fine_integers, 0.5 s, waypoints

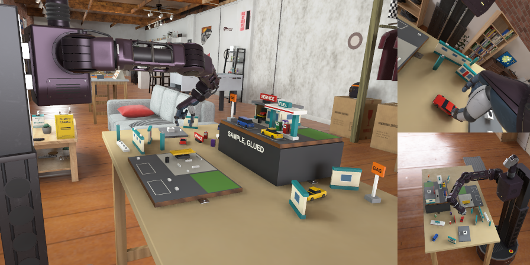R 487 -35 932, -1 0 -100, -81 58 1, 25, tips 13 13 104, 13 66 105, 5 37 63, -8 34 56, -18 33 50. Base. Camera -141 -986 1187, 58 78 -25, 81 -59 3
48740,-3456,93250,14311,-27919,-96,2527,1271,1323,10443,1299,6569,10529,514,3650,6287,-833,3381,5582,-1810,3259,5038,0,0,0

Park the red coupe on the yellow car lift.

48682,-3252,86466,14556,-27904,54,2582,1283,1258,10456,1302,6588,10530,513,3651,6298,-834,3380,5589,-1790,3261,5048,2,-2,0
